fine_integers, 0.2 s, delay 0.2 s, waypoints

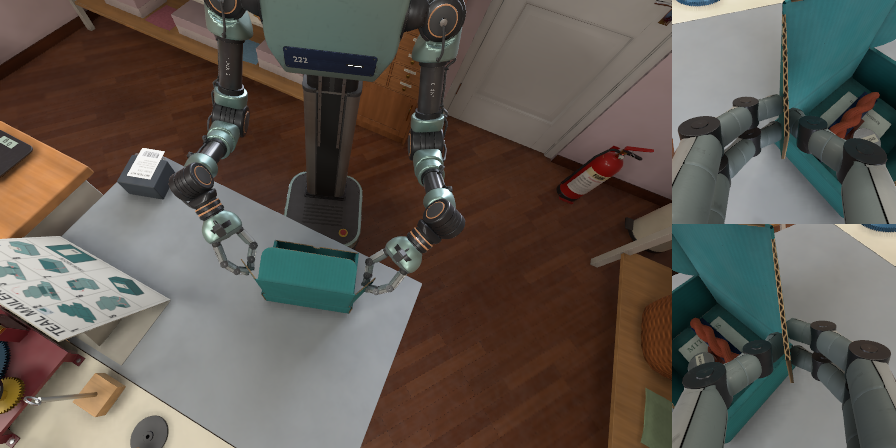R 602 -148 187, 61 56 -57, 65 -76 -5, 0, tips 0 -5 145, 12 8 146, -12 10 146. L 616 153 187, 55 -61 -57, -74 -67 1, 0, tips 0 7 146, 12 -8 145, -12 -7 146. Base. Camera 820 40 914, -44 2 -90, -8 99 7
60240,-14814,18695,-23550,-8318,-12122,0,0,-543,14475,1151,837,14574,-1152,985,14576,61618,15298,18739,22768,-9974,11922,0,0,738,14554,1151,-757,14545,-1152,-669,14618,0,0,0

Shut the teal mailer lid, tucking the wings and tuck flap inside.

59674,-12836,18431,-24156,-4874,-12051,0,0,971,13668,1152,-150,14188,-1152,-331,14036,60650,13171,18589,23647,-6227,11921,0,0,-971,13687,1151,489,13949,-1151,669,14051,-52,98,2
